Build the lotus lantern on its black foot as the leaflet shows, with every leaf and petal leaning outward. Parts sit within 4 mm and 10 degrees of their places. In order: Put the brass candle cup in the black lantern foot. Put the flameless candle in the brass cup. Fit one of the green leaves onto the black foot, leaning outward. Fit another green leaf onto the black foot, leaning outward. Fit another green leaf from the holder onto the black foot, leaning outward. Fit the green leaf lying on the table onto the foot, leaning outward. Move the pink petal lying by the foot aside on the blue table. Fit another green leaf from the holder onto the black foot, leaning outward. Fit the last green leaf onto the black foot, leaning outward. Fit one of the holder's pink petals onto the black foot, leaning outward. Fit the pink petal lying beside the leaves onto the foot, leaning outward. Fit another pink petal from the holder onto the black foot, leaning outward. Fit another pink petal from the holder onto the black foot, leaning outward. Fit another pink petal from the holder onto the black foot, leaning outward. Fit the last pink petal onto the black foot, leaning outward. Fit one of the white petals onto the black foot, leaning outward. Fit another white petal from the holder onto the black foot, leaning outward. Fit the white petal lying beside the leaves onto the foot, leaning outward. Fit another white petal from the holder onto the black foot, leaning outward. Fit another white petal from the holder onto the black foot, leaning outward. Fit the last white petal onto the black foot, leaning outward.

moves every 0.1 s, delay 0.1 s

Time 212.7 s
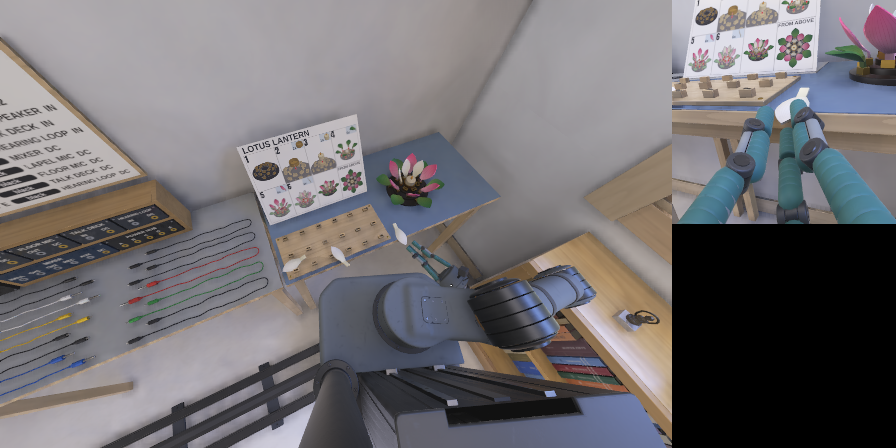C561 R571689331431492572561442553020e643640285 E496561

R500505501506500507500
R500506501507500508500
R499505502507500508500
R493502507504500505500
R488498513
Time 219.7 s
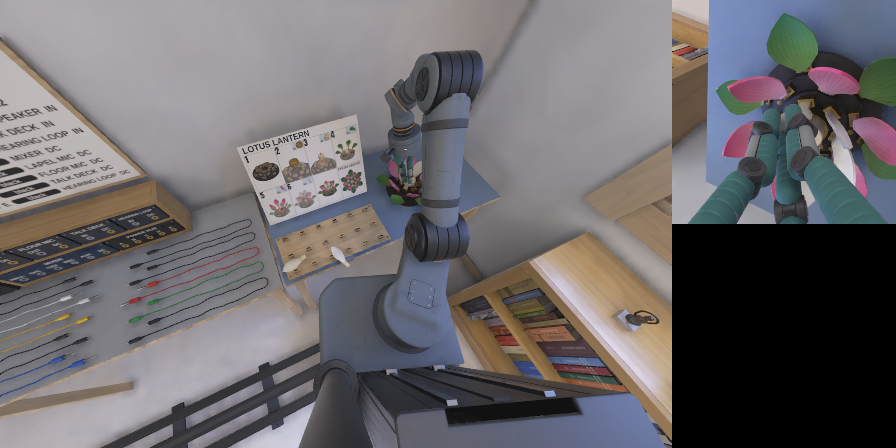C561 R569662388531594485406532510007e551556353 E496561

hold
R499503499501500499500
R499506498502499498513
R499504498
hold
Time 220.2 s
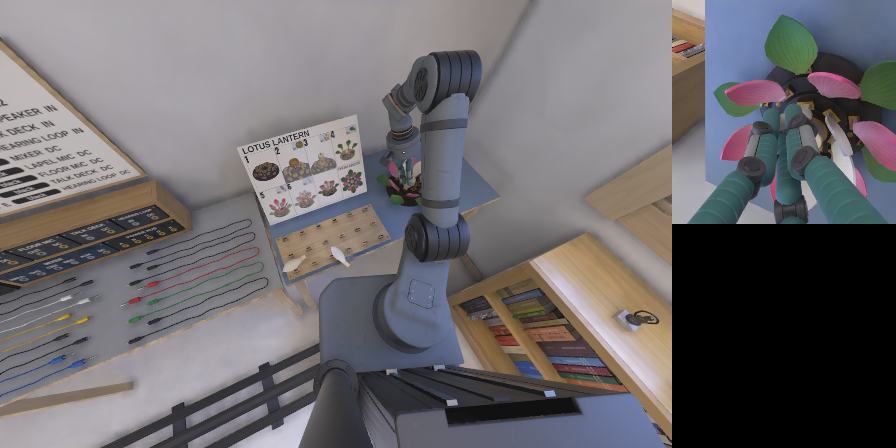C561 R568664387532594487406534509010e550556353 E496561

R500500500
hold
hold
R497493501
R494485501
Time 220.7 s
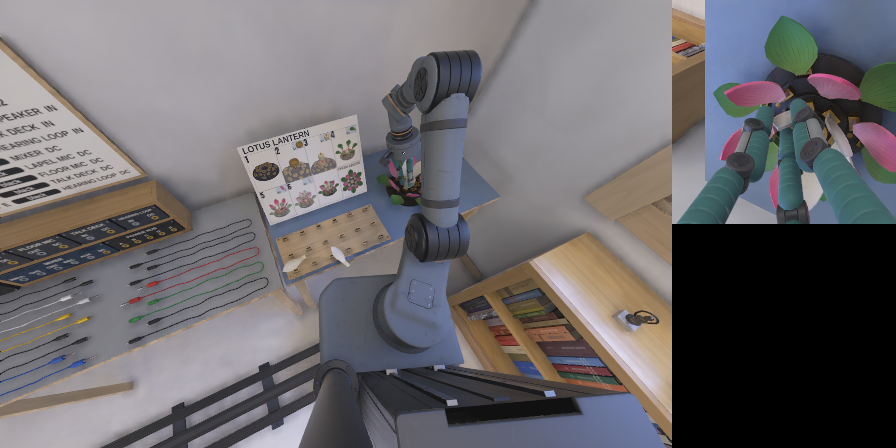C561 R568663387532594486406534510020e549556352 E496561

R486481498499498502500
R476482492498496504500
R463489481498493507500
R453499470497491510500
R448505463496489511500
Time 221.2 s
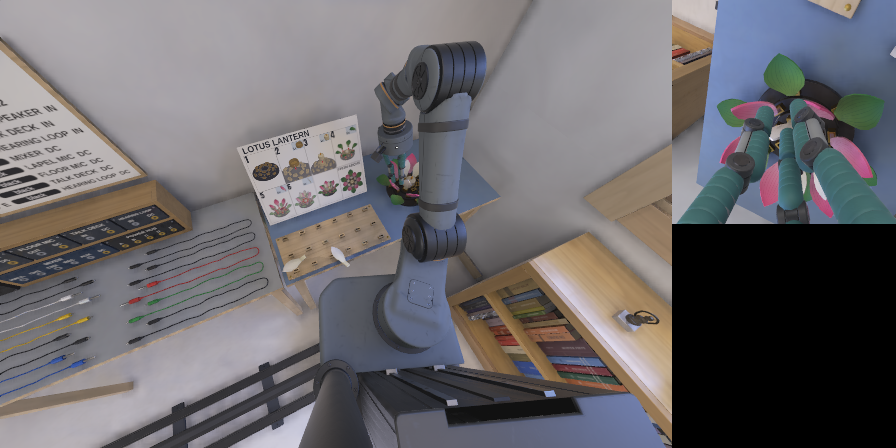C561 R555656382526596487403526501020e546551346 E496561

R447508462496489511503
R446509461497489511500
R446510460497490511500
R447511460498490511500
R447512461498490512500
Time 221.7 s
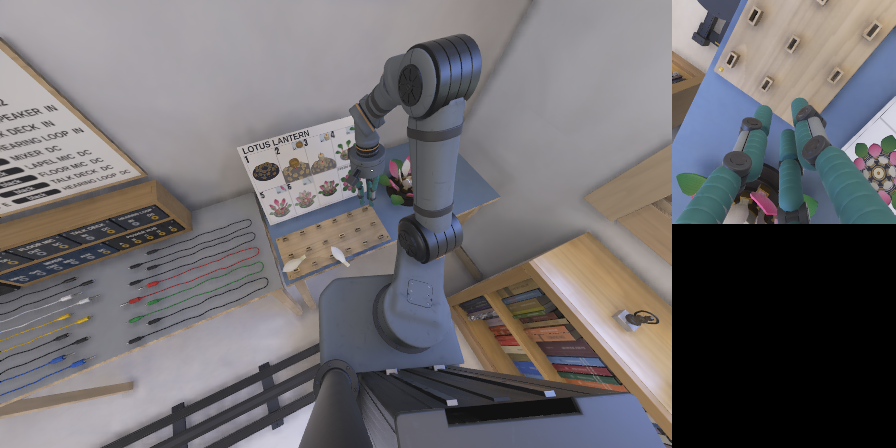C561 R526660361510598485402507480023e538545336 E496561

R448513461498490512500
R448513461499490511500
R447513460499490511500e481503489
R447514460499489512500e481505490
R449515461500489513500
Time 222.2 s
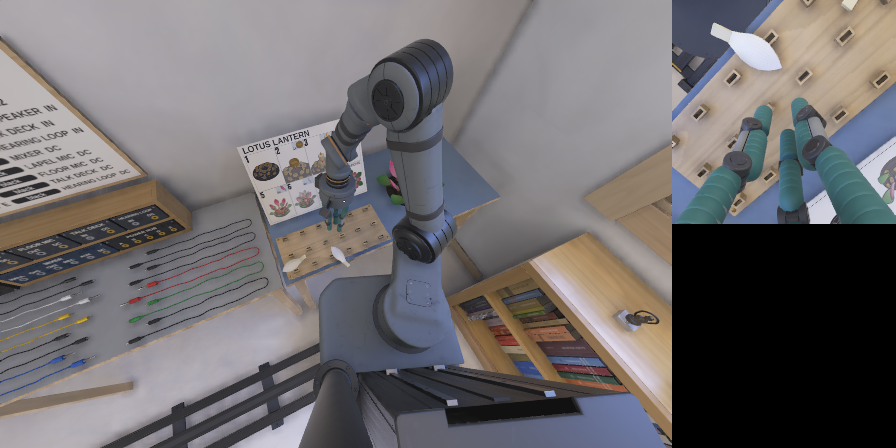C561 R495668337493599484410487459023e524545328 E496561

R450516463500490513500
R457516469500491511500
R467514476501492509500
R477513484500495507500
R486512491500498504500
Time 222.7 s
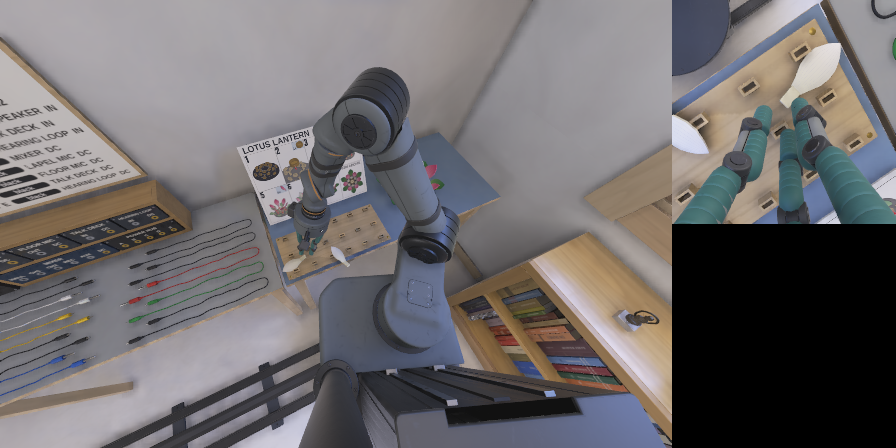C561 R476676322480597484420475446023e514550323 E496561

R493508496
hold
hold
R500499501500500501500
hold
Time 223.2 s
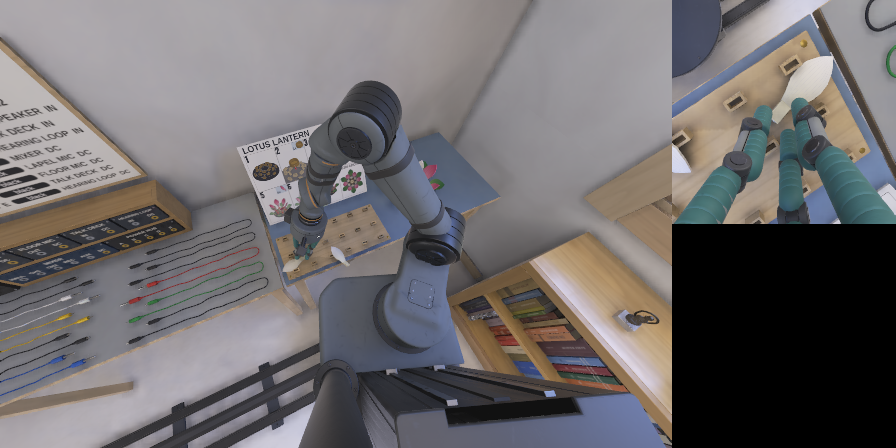C561 R473679320478596484421473445023e513554322 E496561

hold
R498507499499499500500
R497514498
R497515497
R498510498
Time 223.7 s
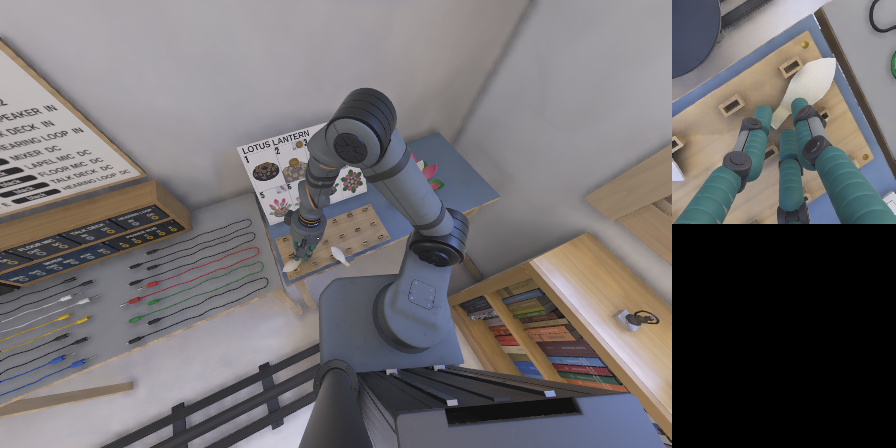C561 R472683319478596483422472445023e511558323 E496561

R499505499
hold
hold
R500500500500500500490
hold
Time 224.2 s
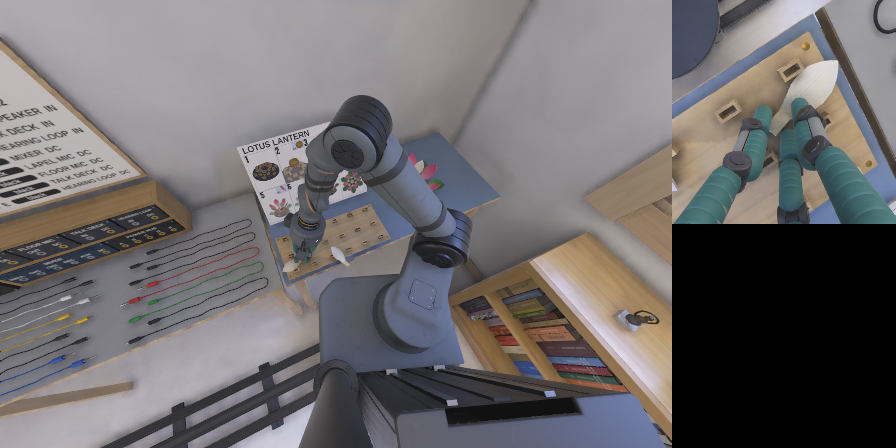C561 R472684319478596483422472445021e510559323 E496561

hold
hold
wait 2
R501500500500500500506
hold
R500500500
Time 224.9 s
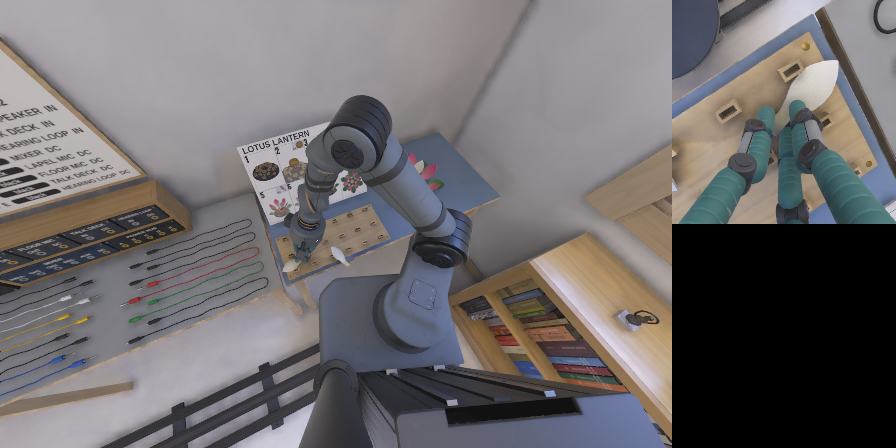C561 R472684319478596483422472445017e510559323 E496561

hold
hold
hold
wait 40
R500492500
R502484501500499500500
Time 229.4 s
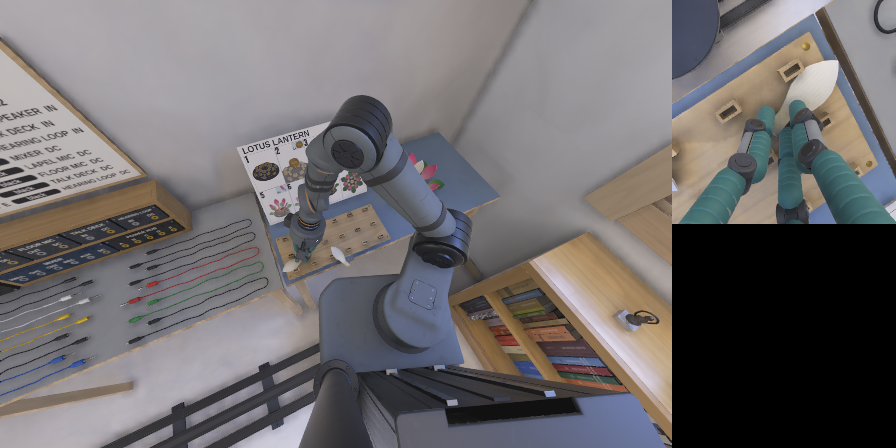C561 R472683319478596483422472445018e511558322 E496561

R510480504501494500500
R521480508502489499500
R536484513502483498500
R549491518502477497500
R556497521502475497500
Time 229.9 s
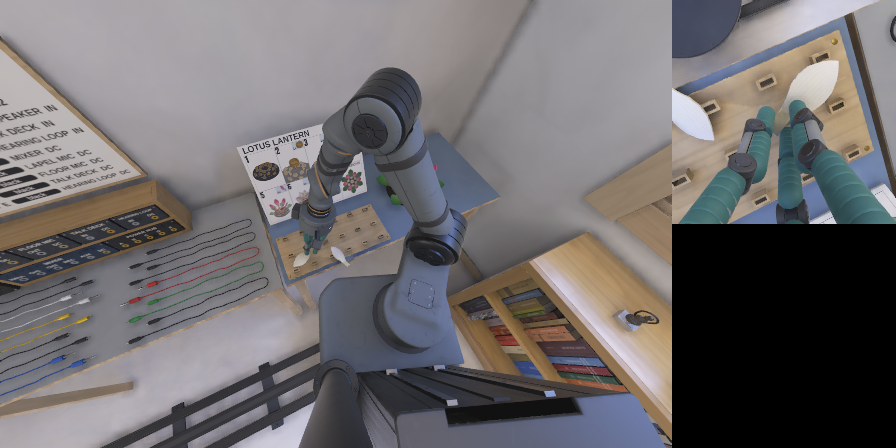C561 R487674325483597481438475426018e522550325 E496561

R558500521502475497500
R558501521501476498500
R558502521501476498500
R558503521500476498500
R558504522500476497500
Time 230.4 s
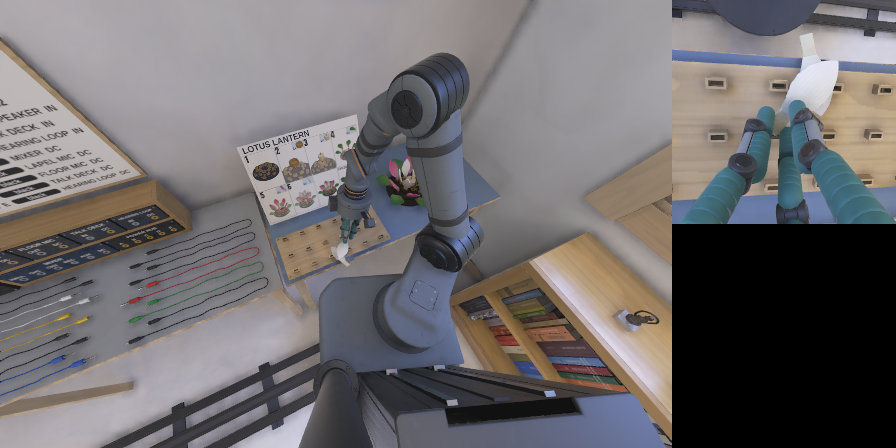C561 R514674335493597478472477407018e534549331 E496561

R557505522500477498500
R557506521499476498500
R557507521498475498500
R555508521498476498500
R548511518498477498500
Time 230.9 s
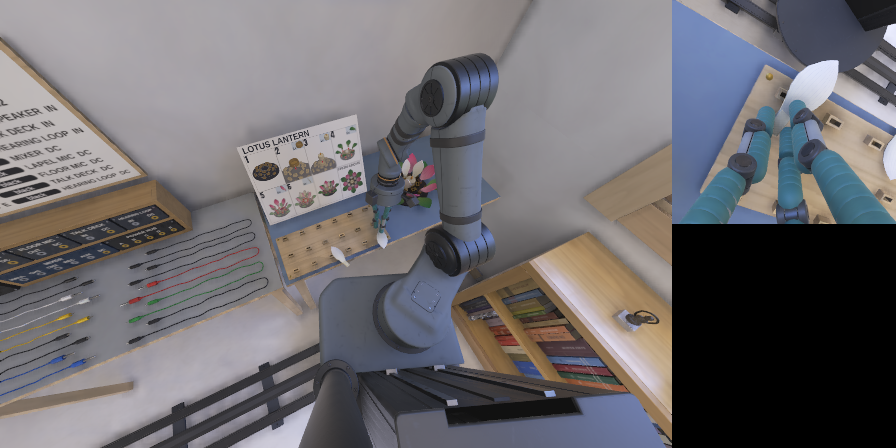C561 R548677348506597475519474405018e552553341 E496561

R539513514498480498500
R524515509499487499500
R512515505499494499500
R504510502
hold
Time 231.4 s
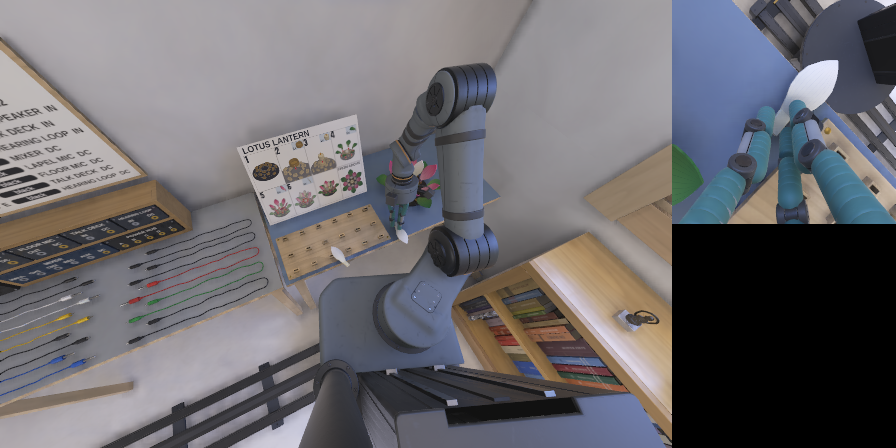C561 R559684352513596473537471412018e555559348 E496561

R500500500
hold
hold
R500504499
R500506498500500500510
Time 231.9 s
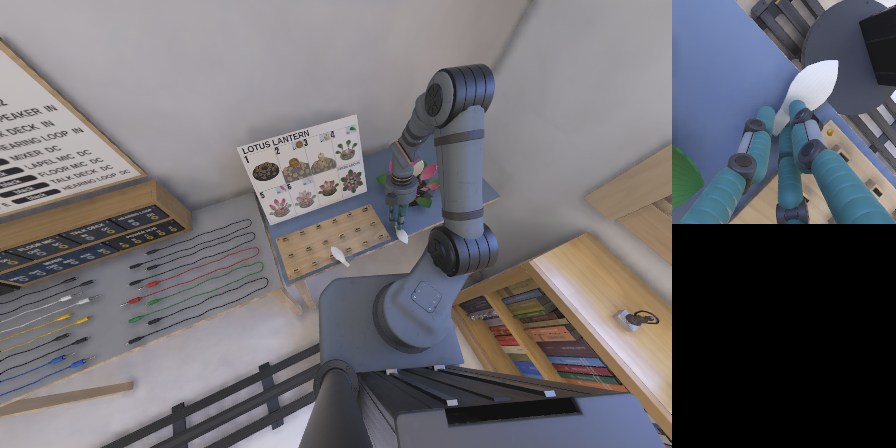C561 R559684352513596474537471412018e555559348 E496561

R500505499500500500505
hold
hold
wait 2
R499493501
R498485503501502500500
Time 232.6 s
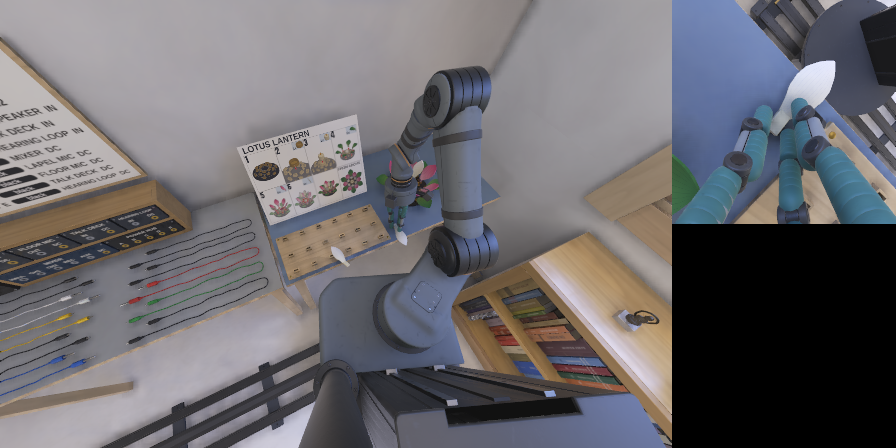C561 R559686352513596474537471412023e555561349 E496561

R499483502505510501500
R500484500510520502500
R502486497514531505500
R503488494515539508500
R505492493513539510500e534488457
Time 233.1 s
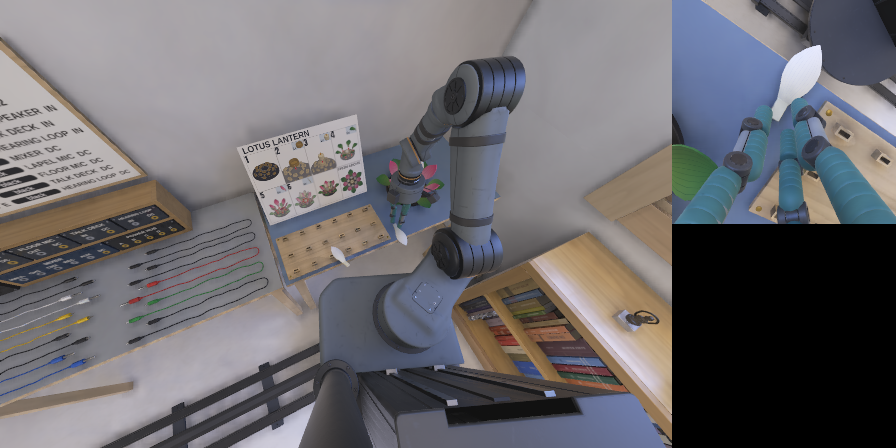C561 R559677352501599488504488401023e565549334 E496561

R505495493511535510500e531497457
R505496493508530511500e528502461
R504497494506527512500
R503498494505525512500
R504499494505525513500
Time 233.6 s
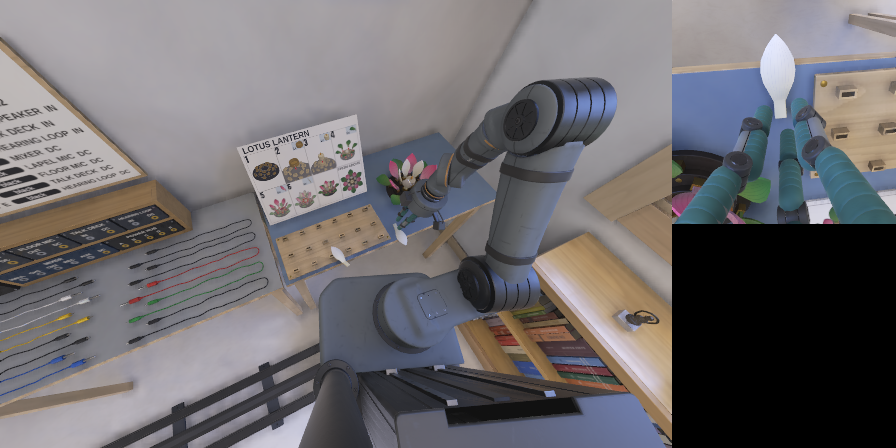C561 R562675348482598510447499415023e578550313 E496561

R504499494504525515500e518511465
R503499494504524515500e516509475
R502500497503515510500e511504490
hold
Re503497508
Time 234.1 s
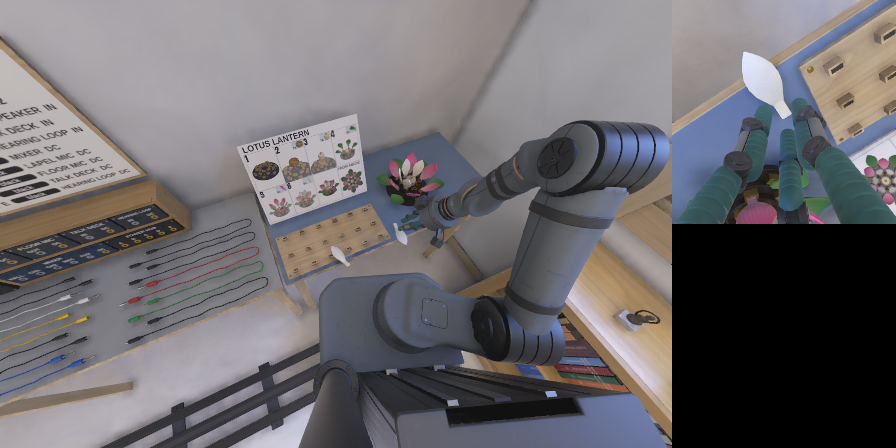C561 R563674345469592525421490440023e584552303 E496561

R501501499500503502500
R502501496500512508500
R504502492500521515500e518511494
R506502490500528522500e529514500
R508504491499531526500e538521506
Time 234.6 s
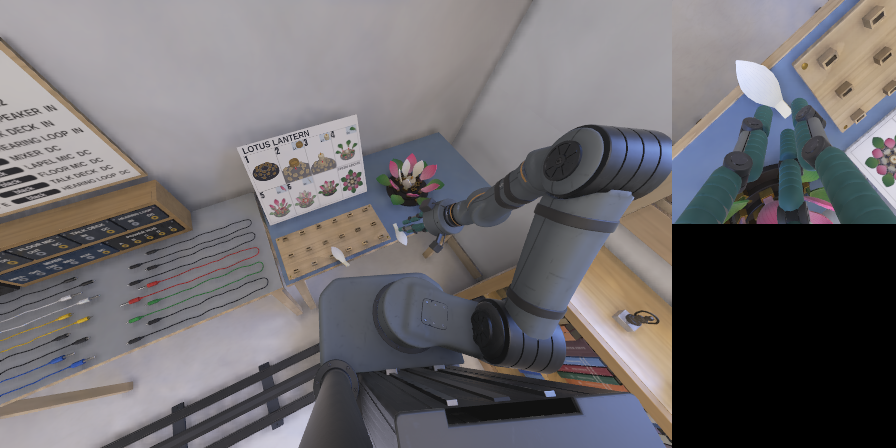C561 R565675343463588531413480454023e589554303 E496561

R509506489497532529500e549530510
R509507487495531533500e560542510
R509508487493530537500e569556504
R508509487492528540497e572566493
R507509487491525541500e569570483
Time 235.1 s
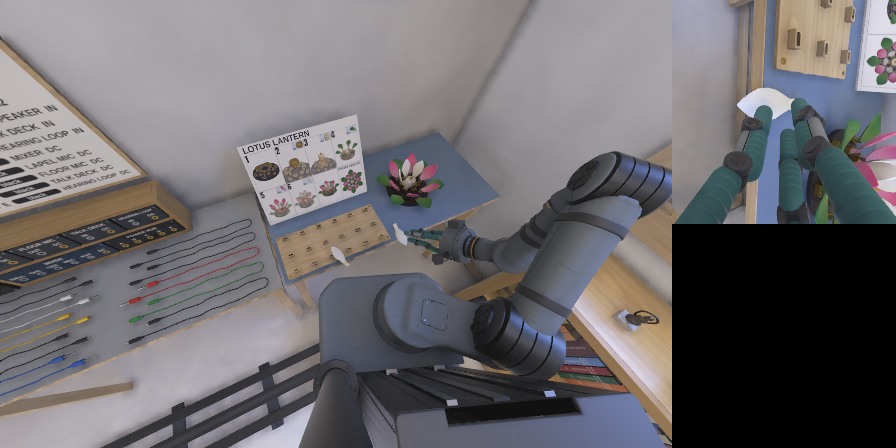C561 R569679337444564553428431508023e616573306 E496561

R506509488490521541500e558570474
R506510489489517541500e550567468
R506511490488514540500
R504511492488511540500e526563465
R503510493488509539500e514559468
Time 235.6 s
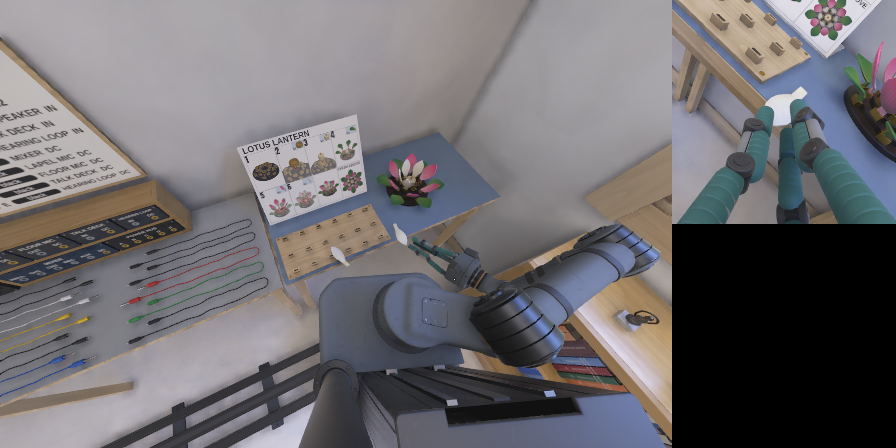C561 R572684331432527568504409541020e645610293 E496561

R501509496488505536500e501550478
R499508497489503533500e491542488
R496507502492501524500e489533499
R494505505495500514500
R496503505497500506500
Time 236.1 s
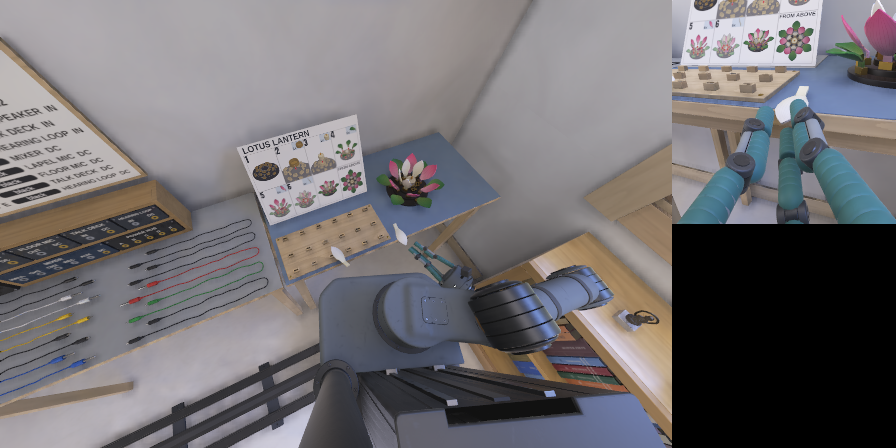C561 R572688330430497572558439554020e646636283 E496561

R499501502499501502500
hold
hold
R501503500504500502500
R501505500508500505500
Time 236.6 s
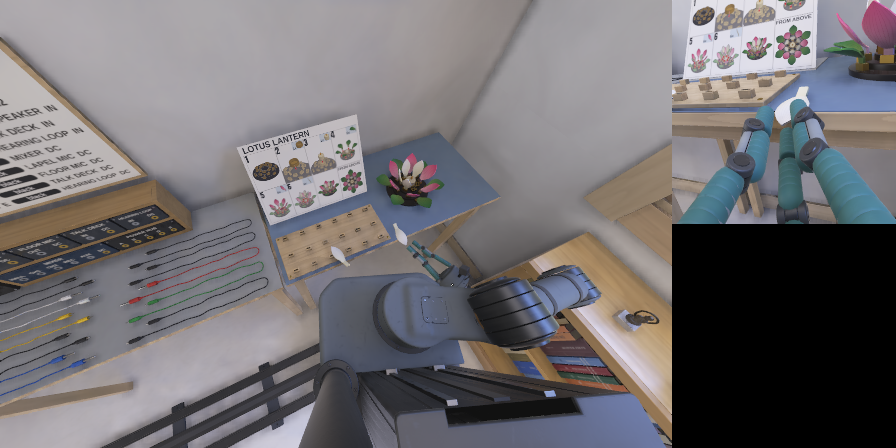C561 R571689331431494572562444555020e644639284 E496561

R500506500509500507500
R499506502509500507500
R493502507506500505500
R489498511
R488497512
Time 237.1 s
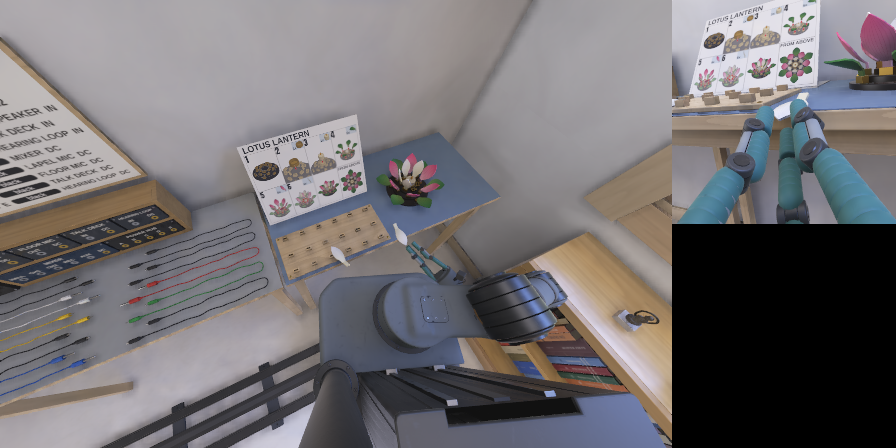C561 R571691332432476569568444547020e636652286 E496561

R490497510
hold
R499500501501500500500
R500500500
R500500500500500500481
